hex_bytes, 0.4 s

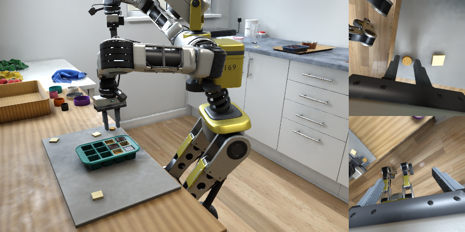R -255 183 1264, 0 100 0, -16 0 99, 110. L -240 452 1008, 1 100 0, -86 0 -52, 33. Base. Camera 480, 0 38 93, 100 1 0

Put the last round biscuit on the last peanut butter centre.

8008008008008008000008027FF816804805800D0E800800800
